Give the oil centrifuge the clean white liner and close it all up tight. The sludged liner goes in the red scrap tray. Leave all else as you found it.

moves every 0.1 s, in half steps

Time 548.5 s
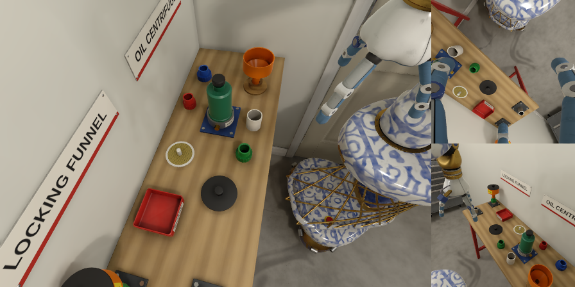C559 R553574313500600500503500400142t500418647i571541647m429541647e628521343

hold
B502503500
B507512500
B515523500
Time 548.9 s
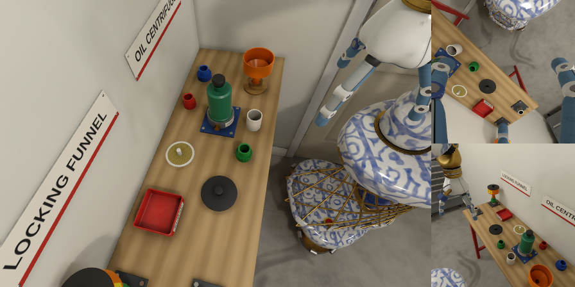C559 R551574310499600499503500400142t500418647i571541647m429541647e627521341

B522534501
B527543501
B531549501
B533551501
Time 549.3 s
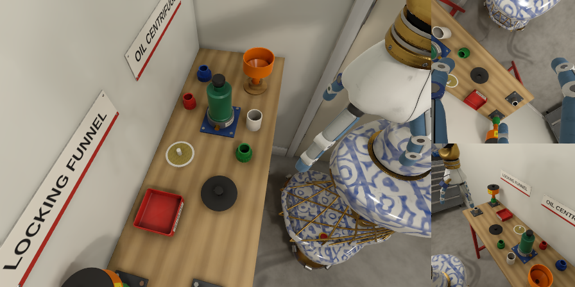C559 R540574290500600500503500400142t500418647i571541647m429541647e616521323

B532551501
B531548501
B527543500
B522535500
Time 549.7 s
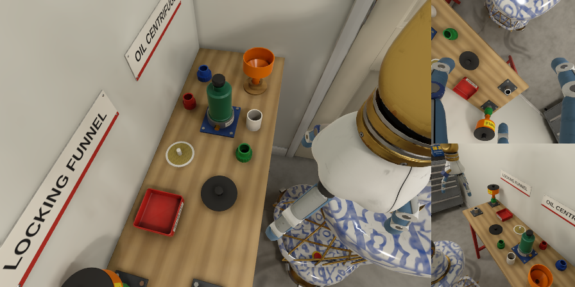C559 R527574269500600500503500400142t500418647i571541647m429541647e604521302

B516525500
B509513501
hold
hold
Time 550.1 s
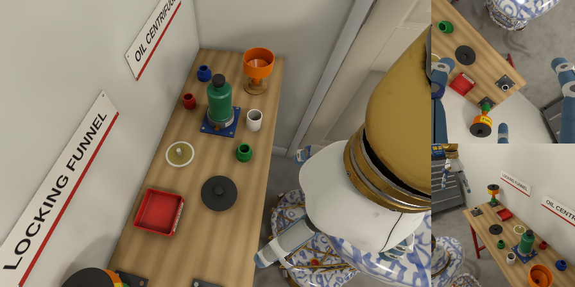C559 R524574264500600500504500400142t500418647i571541647m429541647e599521295

hold
hold
hold
hold
hold
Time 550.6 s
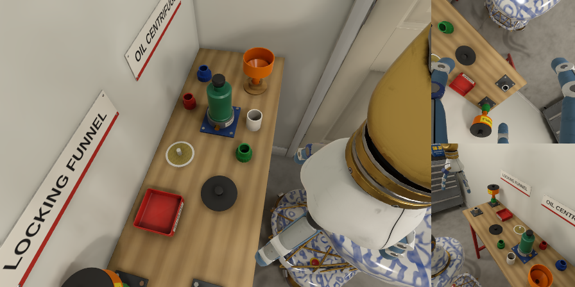C559 R524574264500600500504500400142t500418647i571541647m429541647e599521295

hold
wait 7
R496500514500508500500t500503500i498499500m502499500
R492502530500520500500t500508500i493496500m507496500
R485502556500538500500t500512500i490494500m510494500
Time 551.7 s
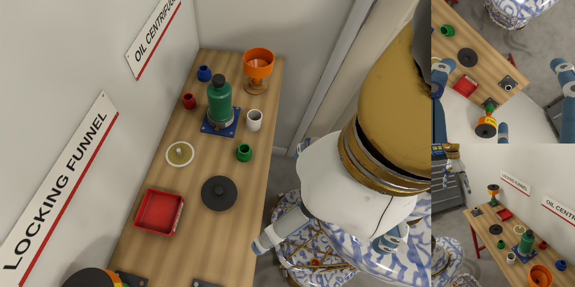C559 R523574267500600500497500400141t500422647i568539647m432539647e600521295

R479502578500554500500t500511500i491495500m509495500
R473504594500568500500t500508500i491495500m509495500
R471506600502576500500t500506500i491495500m509495500
R471508602502578500500t500505500i491495500m509495500
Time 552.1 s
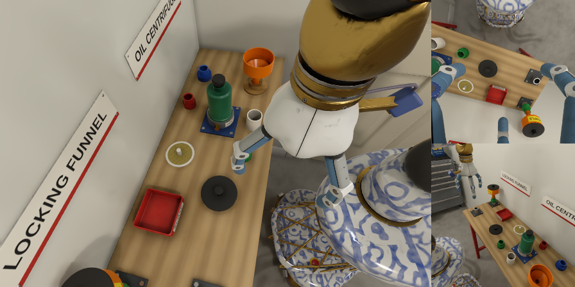C559 R518575286500600500450500413115t500434647i556532647m444532647e598521296

R471508604502580500500t500505500i491495500m509495500
R471508604502580500500t500506500i491495500m509495500
R471508604502580500500t500507500i491494500m509494500
R471508602502580500500t500508500i490494500m510494500
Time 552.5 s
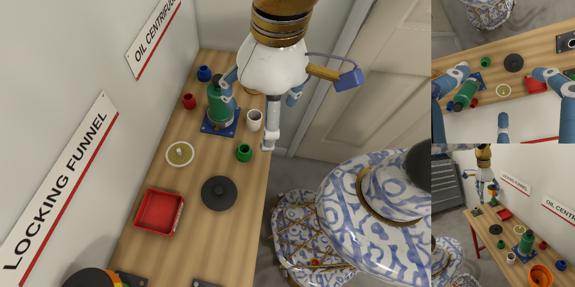C559 R512577306500600500413500450096t500440647i547527647m453527647e591521296

R471510602502580502500t500508500i490494500m510494500
R471512602502578502500t500508500i490494500m510494500
R471512604502578500500t500508500i490495500m510495500
R469512604502580500500t500509500i495497500m505497500
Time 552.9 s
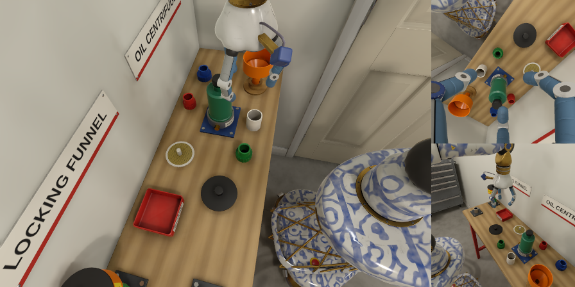C559 R505579331500600500401501516069t500451647i534520647m466520647e578524298

R469516602502580502500t500512500i496498500m504498500
R471518600502578502500t500505499i498499499m502499499
R471520600502578500500t500510497i486492495m515492495
R471526594502572500500t500503500i499500500m501500500
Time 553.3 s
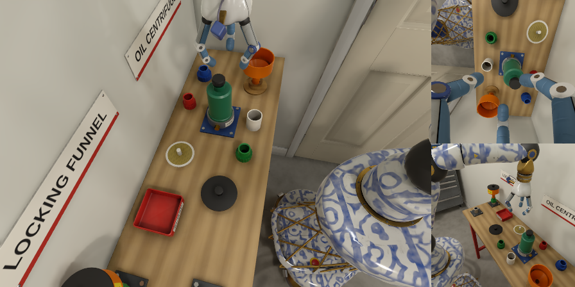C559 R498583354501600500428501569054t500461646i528516646m472516646e562530304

R475530580502560502500t500505500i495497499m505497499
R483528554502542502500t500501501i506503502m493503502
R492524528500526502500
R496514510500512502500
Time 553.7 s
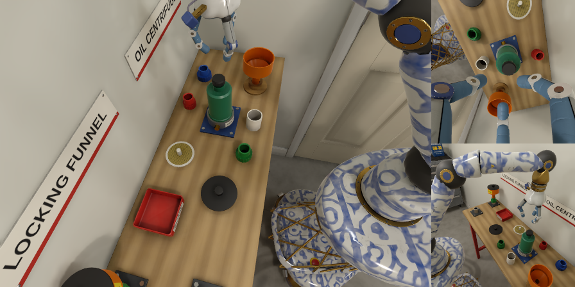C559 R494589366500600500455501590050t500465646i528516646m472516646e553537311

hold
R500500498502500500500i501501500
hold
hold
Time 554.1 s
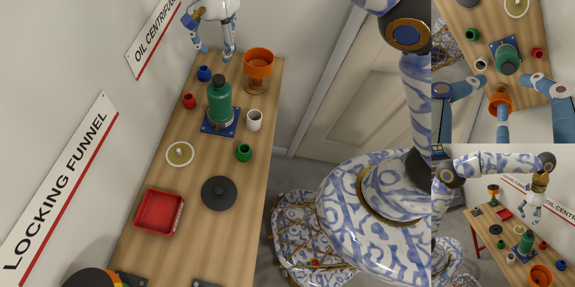C559 R494590366500600500457500590054t500465646i530517647m470517647e553537311

R500500500500518500500
R500504502500542500500
R498514502500574500500e484508490
R496526504500600500500e478512486
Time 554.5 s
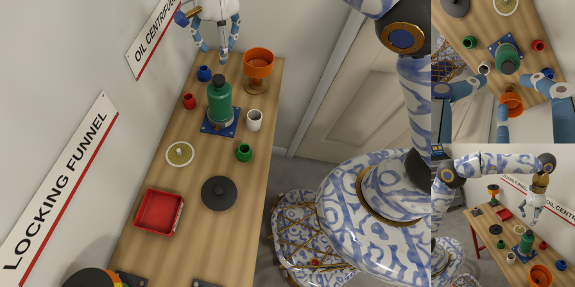C559 R494591367500600500487500599054t500465646i530518647m470517647e551538310

R494538506500612500500e478514488
R496546510500616502500e476516488
R496554510500616502500
R496560508500616500500
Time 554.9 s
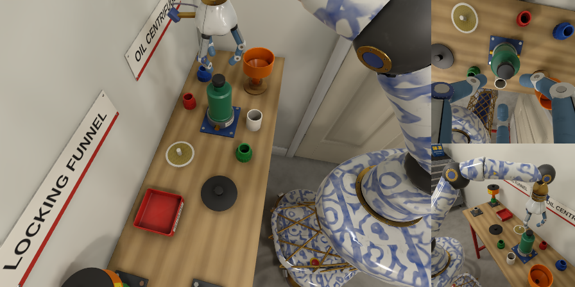C559 R493601369499600499566501575054t500465646i530518647m470517647e546541307

R496558508500616500500
R496554506500616500500
R498546502500616500500
R498536500502608500500t500502500i498498500m503499500
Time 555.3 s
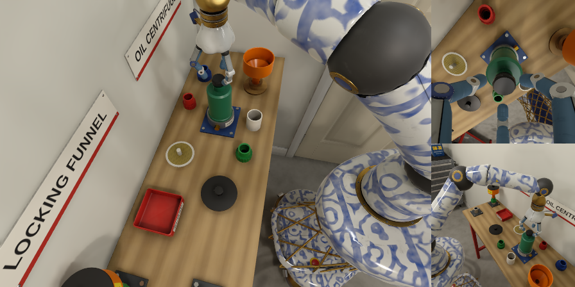C559 R492613370499600499600501497054t500465646i530518647m470517647e540546304

R500524498502584500500t500508500i493496500m508496500
R500514500500558500500t500511500i490494500m511494500
R500508500500530500500t500506500i496498500m504498500
Rt500505498i492496497m508496497
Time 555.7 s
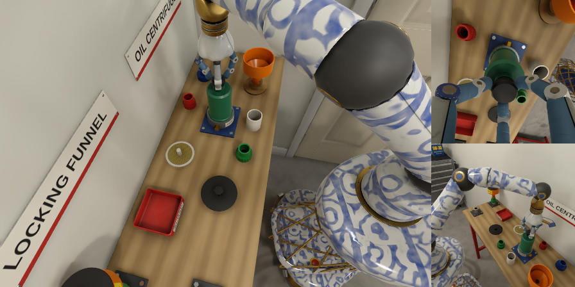C559 R493617370499600500588501452037t500475646i524514647m477513647e537549302

Rt500509496i485491493m515492493
R500502500t500511495i482490491m517490491
hold
Rt500512495i480489490m518490490
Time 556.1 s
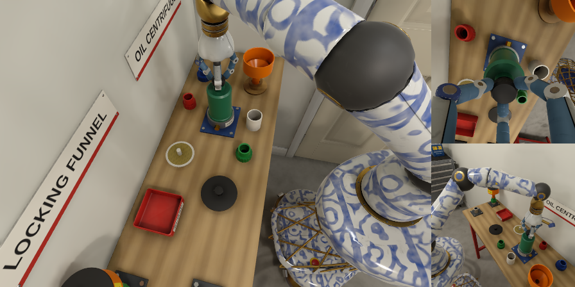C559 R493617370499600500588501452033t500476645i523513646m479512645e537549301

R500500500500494500500t500509496i483491492m516492492
R500498500500470500500t500511495i481490491m518490491e500500502
R500498500500442500500t500510496i483491492m516492492
R500500500500416500500m516492493
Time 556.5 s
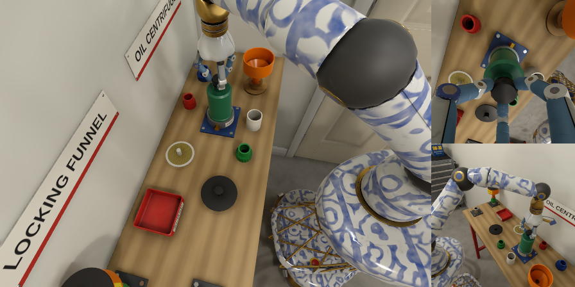C559 R493617370499600500598501481033t500477645i522513646m478512645e537548302

R500500502500398500500
R500500502500390500500t500511495i481489491m519491491
R500500502500388500500t500513494i480487489m522490489
R500500502500388500500t500515493i478486488m525489487
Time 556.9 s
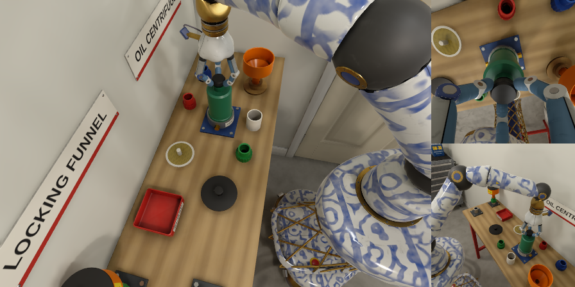C559 R493617370500600500587501550033t500476645i521513645m478511646e542545306

R498500502500388500500
R498500502500390502500
R500500502500390502500i479486488
R500500502500388500500e512490512
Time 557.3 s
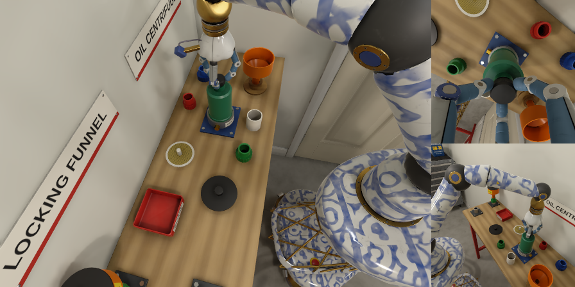C559 R493617370499600500511500599033t500476645i521512645m478511646e546542309

R498500502500388500500
R498500502500388500500
R498500502500388502500
R498502502500388502500t500517493m524491488
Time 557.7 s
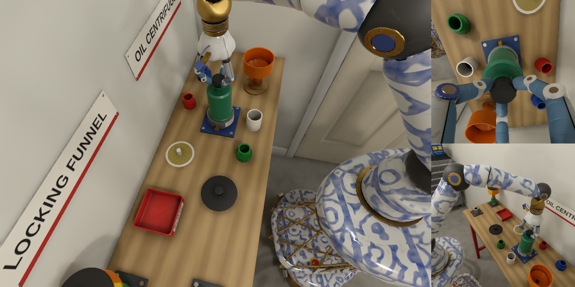C559 R493617370499600500433500575033t500475645i522511645m478510645e549540313

R498502502500388500500
R498502502500390500500
R498502502500390500500
R500502500500388500500
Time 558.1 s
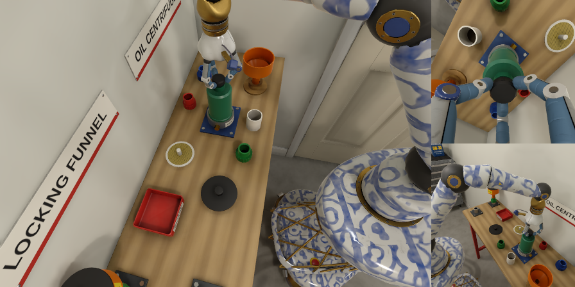C559 R493617370500600500400500501033t500476645i523511645m479511645e552539316

R500502500500388500500
R500502502500388500500
R500502502500388500500
R500502500500390500500
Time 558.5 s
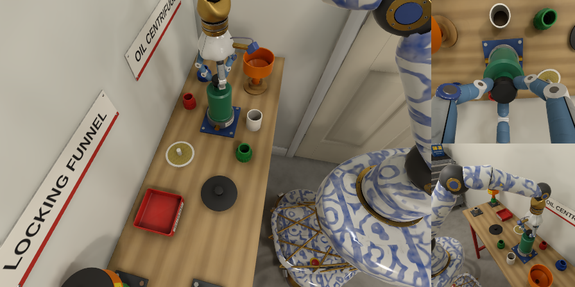C559 R493617370500600500433500426033t500476645i523511645m480512645e555538320

R500502500500388500500
R500502500498388500500e508502510
R502502502498394500500t500512495i482491492m517491492
R502502502500420500500t500504499i494497498m506497498
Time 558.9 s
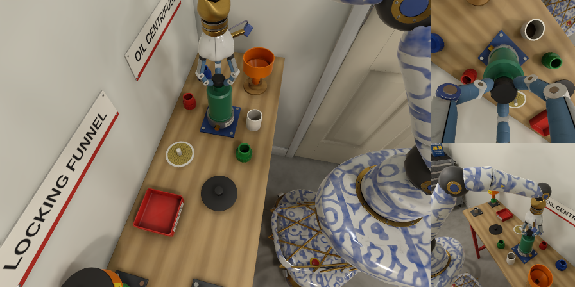C559 R493617370499600500505500400033t500477645i522512646m479512646e557538322

R502502502500450500500t500499500i501500500m500501500
R500504500500474500500t500498500m500501500
R500504500500496500500t500498500i502499500m500501500
R502502500500542500500t500498500i502500500m499501500
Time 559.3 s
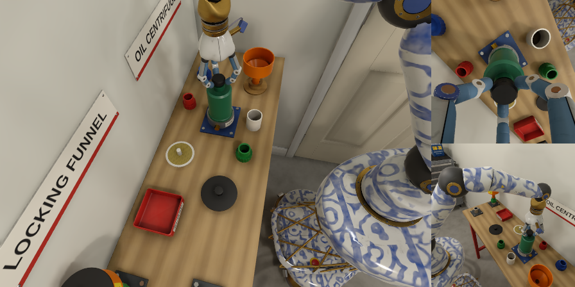C559 R493617370499600500517500401038t500474645i525513646m477513646e558538323

R502500502500588500500t500495500i505502500m495503500
R500500500500608500500t500494501i505503500m494503500
R500500500500612500500t500494501m494503500
R500500500500612500500i502502500m497502500
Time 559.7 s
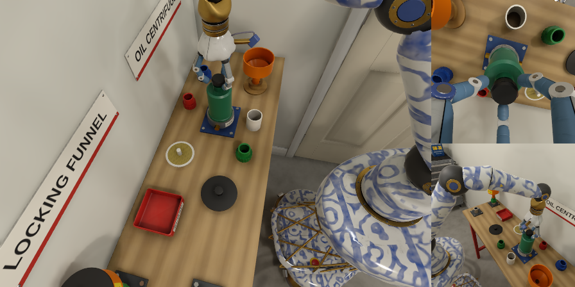C559 R493617370499600500441499419050t500468646i529515646m471517646e556538320

R500500500500612500500i500502501
R500500500498612500500
R500500498498610500500
R500498500500610500500t500499500
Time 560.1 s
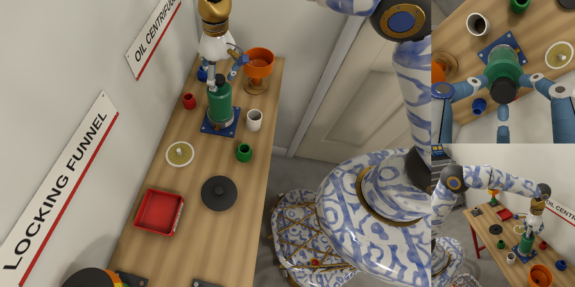C559 R493617370499600500401499489051t500467646i529517647m471517646e553538318

R500498500500612498500
R500500500500612500500
R498500500500612500500e482506480
R500500500500612500500
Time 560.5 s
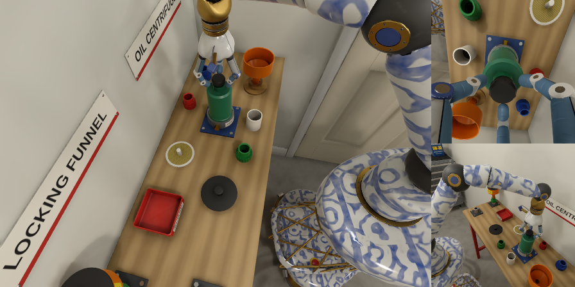C559 R493617370499600500426500567052t500466646i529517647m471517646e550540314

R500500498500610500500
R500498500500610500500
R500498500500612500500
R500500500500612500500
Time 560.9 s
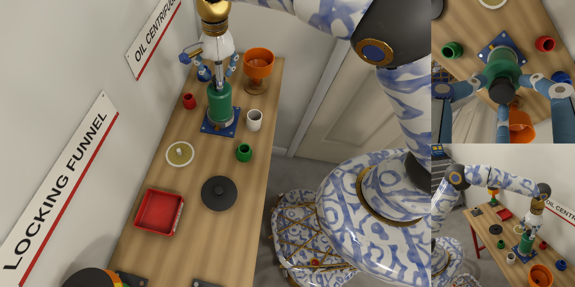C559 R493617370500600500500500600052t500466646i529517647m471517646e547541311

R500500500500610500500
R500500498500610500500
R500500500500612500500e478516480
R500500500500612500500
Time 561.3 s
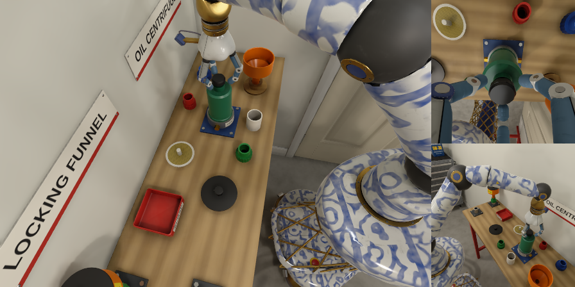C559 R493617370499600500574501567052t500466646i529517647m471517646e543544307

R500500500500610500500
R500500500500610500500
R500500500500612500500t500502501i497498500m502499501
R500500500500612500500t500507501i492495500m506496501
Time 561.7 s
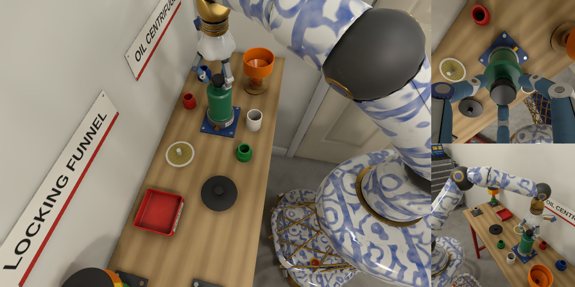C559 R493617370499600500599501490050t500467647i528516647m471517647e539547303

R500500498500604500500t500511500i490494500m510494500
R500500500500564500500t500504499i495497499m505497499
R500500500500522500500t500510497i487493495m513493495
Rt500515494i479489489m519488490
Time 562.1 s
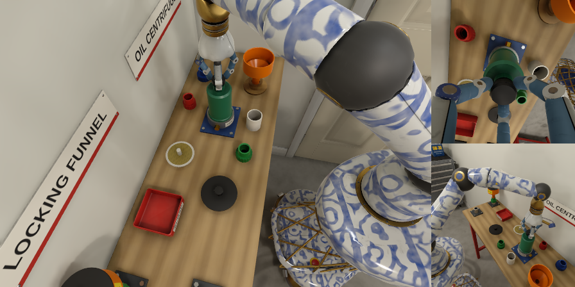C559 R493618370499600500588501452035t500475646i522512647m478514646e537549302

R500498500500500500500t500516493i477488488m522487488
Rt500516493i477488487m522486488
R500498500500492500500t500517492i475486486m524485486
R500498500500454500500
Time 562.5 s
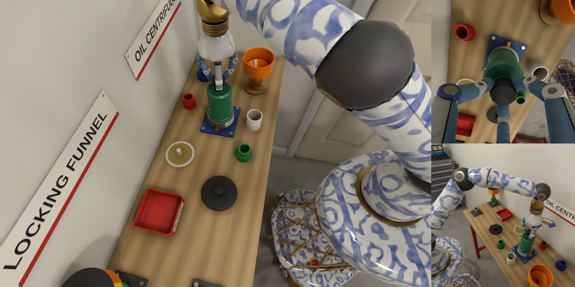C559 R493618370499600500591501458033t500476646i521512646m478513646e537549302

R500498500500416500500t500515493i478488488m522488488e510490510
R500498500500396500500t500512495i482490491m519490491
R500498500500392500500t500514494i480488489m522489489
R500498500500392500500t500516492i477486487m524488487
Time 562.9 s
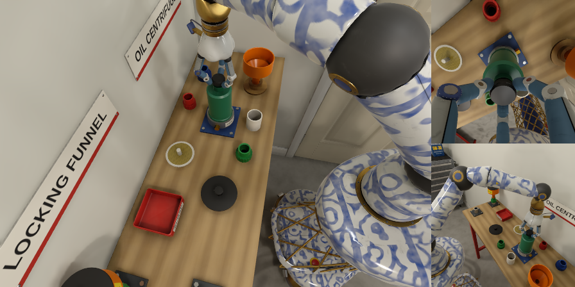C559 R493618370499600500597501523033t500476646i521512646m477512646e540546304

R500498500500392500500t500518492i476486486m526487486
R500498500500392500500
R502498502500390500500
R502498502500392500500
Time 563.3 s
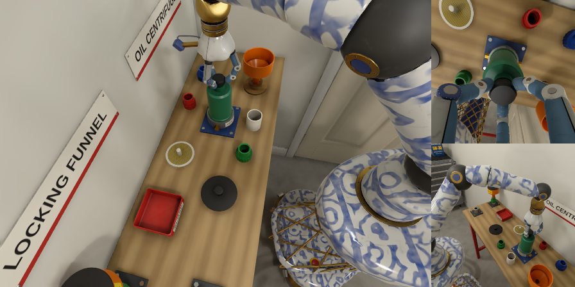C559 R493617370500600500540500591033t500476646i521512646m478512646e544543308

R502498502500392502500
R502498502500392502500
R502498502500392500500
R500498502500392500500i477486486m526489486e510496512
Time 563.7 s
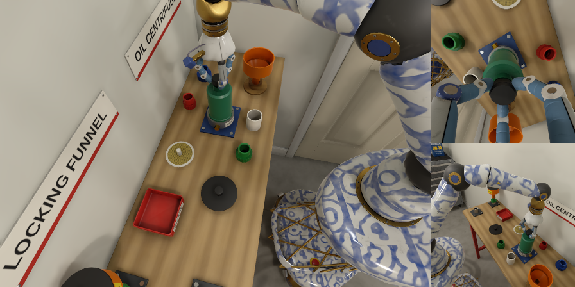C559 R493617370500600499462500592033t500476646i521511646m478512646e548540312

R500498504500392500500
R500498504500392500500
R500498504500392502500
R500498504500392502500
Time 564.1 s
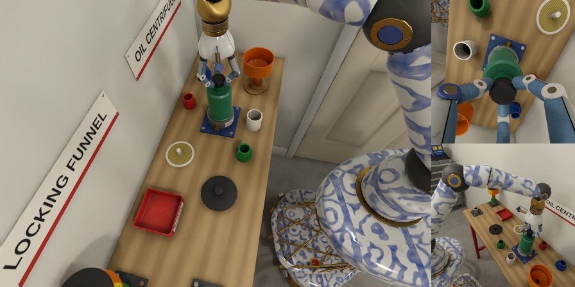C559 R493617370499600499407500536033t500476646i522510646m479513646e551539315

R500498502502392500500
R500498502502392500500t500518491i475488486m523488487
R500498502500392500500
R500500504500392500500
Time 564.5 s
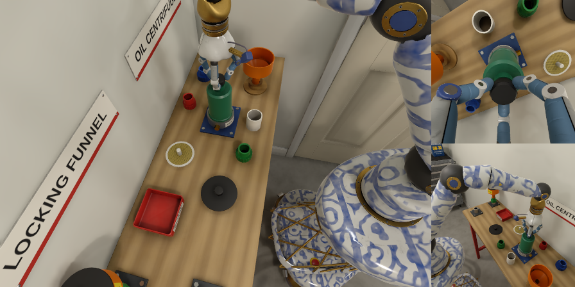C559 R493617370500600500410500457033t500476645i522511646m479513646e554538318

R498500504500392502500
R498498502500392502500
R500498502500392500500
R500500502500392500500
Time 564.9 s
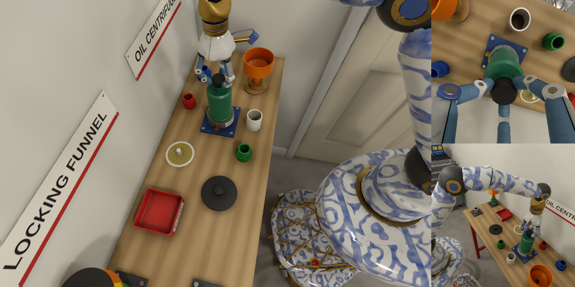C559 R493617370499600500469500405033t500477645i522511646m479514646e556538321

R500498502500398500500t500513494i480490490m518490491
R500498502500422500500t500504499i493496498m507496498
R500500500500450500500t500499500i501499500m501500500
R500500500500474500500t500498500i502500500m500501500
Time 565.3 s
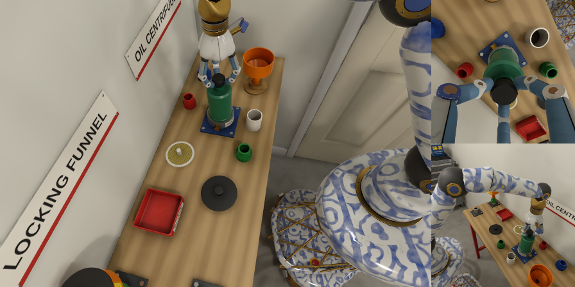C559 R493617370499600500520500402036t500475646i523513647m477514647e558538324

R500500500500496500500t500498500i502500500m500501500
R500500500500542500500t500498500i502500500m499501500
R500500500500588500500t500494500i506503499m496502499e486500482
R500500500500608500500t500493501i505504500m493502500
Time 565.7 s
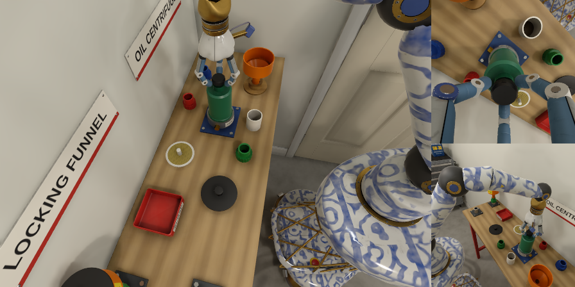C559 R493617370499600500479500402043t500471646i527514646m475516646e557538322

R500500500500612500500
R500500500500612500500
R500500500500612500500t500498500m499500500
R500500500500612500500
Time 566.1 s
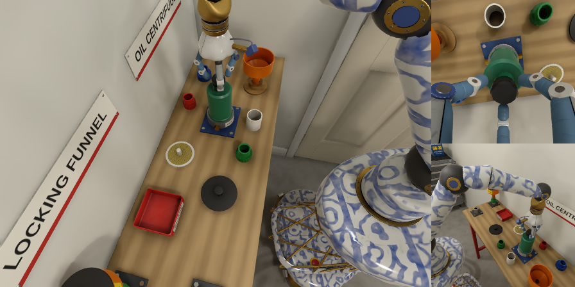C559 R493617370499600500413499450051t500467646i529516647m471517647e554538319

R500500500500610500500t500499500
R500500498500610500500
R500498500498612500500
R500498500498612500500
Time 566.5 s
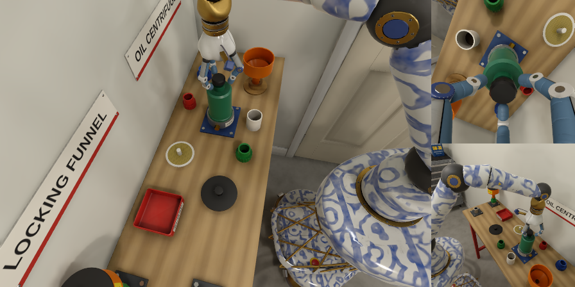C559 R493617370499600500405499531052t500466646i529516647m471517647e552539316

R500500500500612500500
R500500498500610500500
R500500500500610500500
R500500500500612500500e480510480
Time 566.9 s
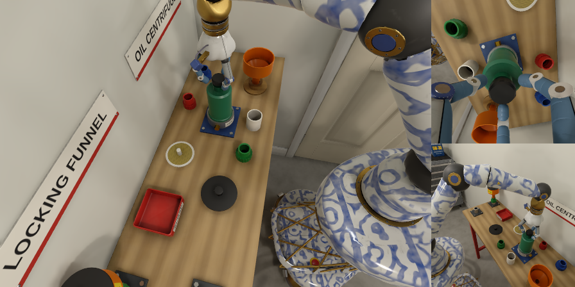C559 R493617370499600500459500591052t500466646i529516647m471517647e549540313

R500498500500612500500
R500498500500610500500
R500500500500610500500
R500500500500612500500
